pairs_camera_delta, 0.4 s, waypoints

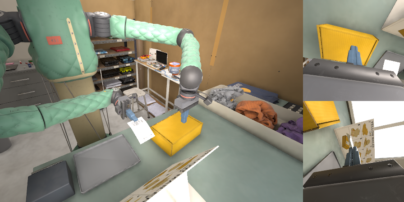R -76 85 643, 60 55 -58, 11 -78 -62, 0. L 149 87 648, -1 86 51, -77 32 -55, 0. Base. Camera 560, 0 -86 -51

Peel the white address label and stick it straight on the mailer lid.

R: position x=+110 y=-27 z=+47 rotation rx=+0.0 ry=-1.1 rz=-0.9 | L: position x=+0 y=+0 z=+0 | base forward=+0 left=+0 turn_left=+0.0
